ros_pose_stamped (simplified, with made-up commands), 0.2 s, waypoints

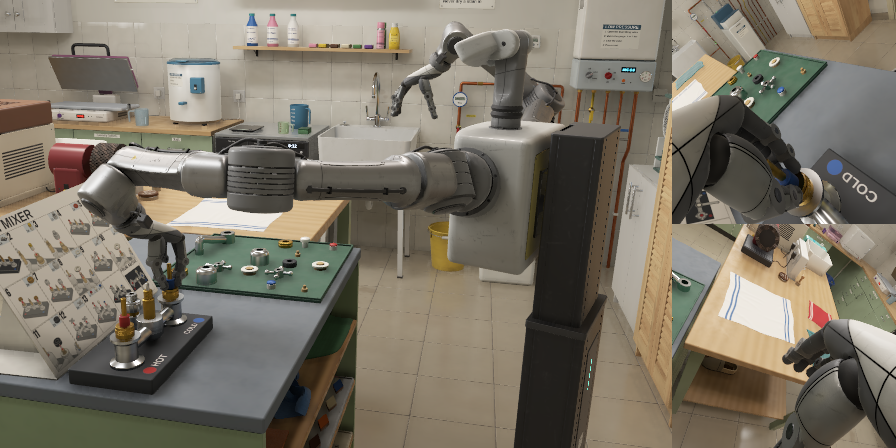R 445 -400 1238, 0 0 -100, 100 0 0, 104, tips 9 -10 133, 25 112 135, 7 113 135, -11 113 131. L 558 485 980, -5 -3 -100, 0 100 -3, 12, tips 16 -36 134, 26 -62 135, 7 -66 135, -11 -47 60. Base. Camera -352 1361 1464, 49 -82 -28, -86 -52 2
right_pose: {position: {x: 0.4454, y: -0.4004, z: 1.2378}, orientation: {x: -0.707, y: -0.707, z: 0.000, w: 0.001}}
right_gripper: {position: 0.1037}
right_thumb: {thumb_x: 0.0088, thumb_y: -0.0100, thumb_z: 0.1331}
right_index: {index_x: 0.0249, index_y: 0.1122, index_z: 0.1349}
right_middle: {middle_x: 0.0065, middle_y: 0.1127, middle_z: 0.1353}
right_ring: {ring_x: -0.0114, ring_y: 0.1131, ring_z: 0.1313}
left_pose: {position: {x: 0.5582, y: 0.4855, z: 0.9803}, orientation: {x: -0.001, y: -1.000, z: 0.017, w: 0.025}}
left_gripper: {position: 0.0121}
left_thumb: {thumb_x: 0.0161, thumb_y: -0.0357, thumb_z: 0.1342}
left_index: {index_x: 0.0263, index_y: -0.0620, index_z: 0.1352}
left_middle: {middle_x: 0.0072, middle_y: -0.0660, middle_z: 0.1346}
left_ring: {ring_x: -0.0107, ring_y: -0.0469, ring_z: 0.0602}
base: {forward: 0.0000, left: 0.0000, turn_left: 0.000}

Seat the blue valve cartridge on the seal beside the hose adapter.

right_pose: {position: {x: 0.4455, y: -0.4003, z: 1.2377}, orientation: {x: -0.707, y: -0.707, z: 0.000, w: 0.001}}
left_pose: {position: {x: 0.5585, y: 0.4858, z: 0.9800}, orientation: {x: 0.000, y: -1.000, z: 0.017, w: 0.025}}
left_gripper: {position: 0.0187}
left_thumb: {thumb_x: 0.0151, thumb_y: -0.0316, thumb_z: 0.1342}
left_index: {index_x: 0.0262, index_y: -0.0672, index_z: 0.1352}
left_middle: {middle_x: 0.0070, middle_y: -0.0711, middle_z: 0.1346}
left_ring: {ring_x: -0.0107, ring_y: -0.0462, ring_z: 0.0605}
